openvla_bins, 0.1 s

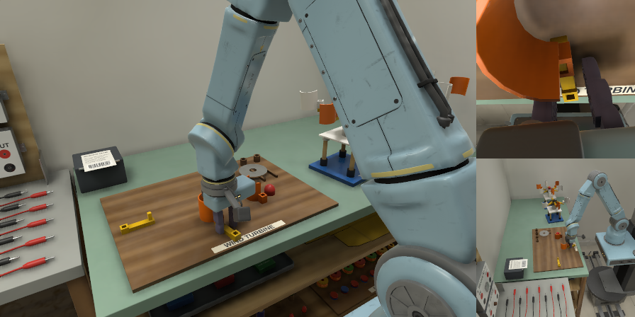R -33 139 637, 3 91 42, 76 -29 58, 24. Base. Camera 417, -3 -91 -42

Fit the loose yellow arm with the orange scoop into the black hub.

130 129 127 128 128 128 79 128 128 128
